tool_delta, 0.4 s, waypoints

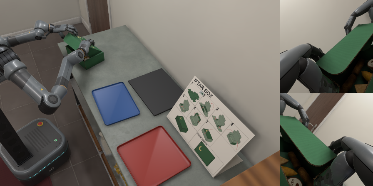R -351 990 1338, 14 80 59, 15 -61 78, 61, tips 17 8 124, 27 86 125, 6 85 124, -16 85 121. L -483 989 1483, 60 79 8, -79 61 -10, 60, tips 17 -8 124, 27 -85 125, 6 -85 125, -16 -85 121. Base. Camera 1128, 0 73 69, 100 0 0

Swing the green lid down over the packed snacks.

R495500499501500500495t500503499i500497500m500499500r500494500 L499500502500500500498t502499501i500501500m500500500r500499500 B500500500
